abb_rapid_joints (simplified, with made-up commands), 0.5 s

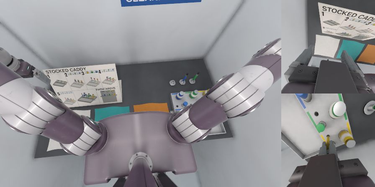R joints 59 31 38 95 1 16 -135, 239 -490 115, 0 1 -100, 96 -27 0, 11. L joints 45 26 -6 109 0 52 -45, 336 462 342, 0 0 -100, 0 -100 0, 94. Torso joints 802. Base. Head -6 66. Camera 1 -6 855, 40 -4 -91, -10 -100 0
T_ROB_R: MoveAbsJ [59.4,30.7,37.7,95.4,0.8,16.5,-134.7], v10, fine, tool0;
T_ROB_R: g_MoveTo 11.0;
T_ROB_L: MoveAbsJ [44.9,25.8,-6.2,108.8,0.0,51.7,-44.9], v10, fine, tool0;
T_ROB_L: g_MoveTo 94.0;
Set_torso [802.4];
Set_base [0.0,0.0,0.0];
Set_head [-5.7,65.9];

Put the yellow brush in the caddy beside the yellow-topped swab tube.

T_ROB_R: MoveAbsJ [59.2,31.7,37.8,94.6,0.8,16.1,-134.5], v10, fine, tool0;
T_ROB_R: g_MoveTo 0.0;
